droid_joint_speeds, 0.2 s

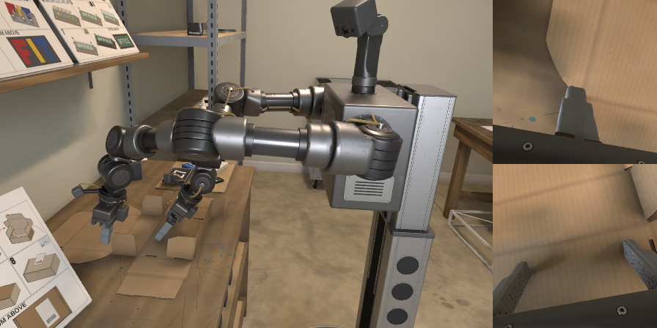R joints 94 -11 -120 82 -64 -28 6, 600 39 838, 59 -1 -81, -2 -100 0, 110. L joints 96 9 -122 51 -59 15 -43, 721 187 873, 23 -2 -97, -2 -100 1, 0. Torso joints 693. Base. Camera 290 1073 1437, 6 -94 -35, -100 -7 3

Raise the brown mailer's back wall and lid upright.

[0.00, 0.01, 0.00, 0.00, 0.01, 0.00, -0.01, 0.00, -0.01, -0.03, 0.00, -0.01, 0.01, -0.05, 0.02, 1.00, 0.000, 0.000, 0.000, 0.00]
